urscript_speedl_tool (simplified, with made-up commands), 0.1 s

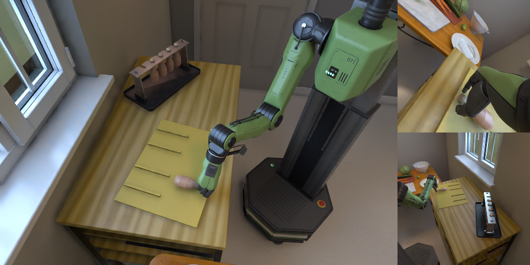R 39 879 497, -16 97 18, -28 13 -95, 20, tips 15 23 124, 15 72 126, 7 43 74, -10 40 66. Base. Camera 913, 1 76 65, 100 -1 0

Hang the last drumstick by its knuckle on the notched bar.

speedl(in_tool([0.000, 0.000, 0.000, 0.00, 0.00, 0.00]), a=5)
rq_move(222)
set_thumb([0.000, 0.025, 0.000])
set_index([0.000, -0.034, -0.005])
set_middle([0.000, 0.000, 0.000])
set_ring([0.000, 0.000, 0.000])
set_base([0.000, 0.000, 0.00])
